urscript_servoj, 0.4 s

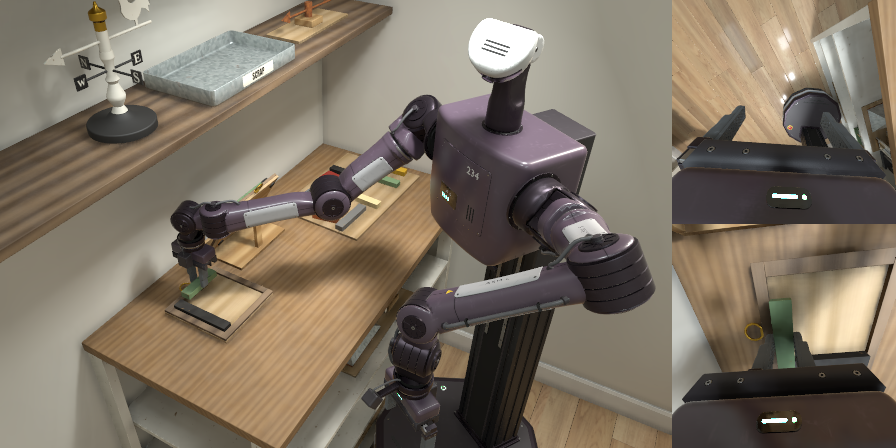R joints 47 11 12 40 23 -87 107, 633 -414 59, 0 0 -100, -54 84 0, 26. L joints -49 131 30 117 -56 12 147, 424 287 174, 0 0 -100, 0 -100 0, 110. Torso joints 790. Base. Camera 845 831 1152, -36 -72 -60, -89 45 0
servoj([0.8218, 0.1969, 0.2101, 0.6903, 0.4062, -1.5207, 1.8737]) # right
rq_move(194) # right
servoj([-0.8476, 2.2791, 0.5181, 2.0342, -0.9687, 0.2053, 2.5634]) # left
rq_move(0) # left
set_torso([0.790])
set_base([0.000, 0.000, 0.0000])

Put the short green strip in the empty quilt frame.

servoj([0.8267, 0.1978, 0.2176, 0.6684, 0.4010, -1.5030, 1.8745]) # right
rq_move(217) # right
set_base([0.000, 0.000, -0.0002])
